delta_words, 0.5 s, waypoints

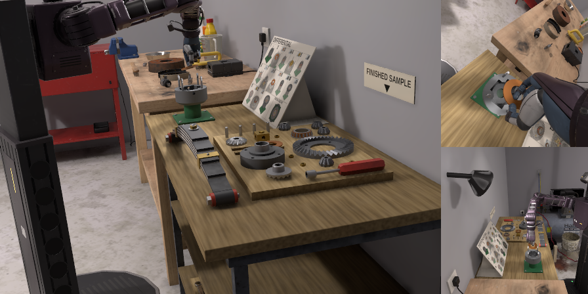R -131 316 1951, 9 92 -38, -20 39 90, 4, tips 14 27 90, 15 49 91, 5 37 53, -8 36 47, -18 35 43. Base. Camera 514, -2 31 95, 100 7 0

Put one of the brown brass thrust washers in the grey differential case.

R left 2 down 10 away 3 ccw 1 close 4t501505498i501497499m500500501r500499500l500500500 B500500500
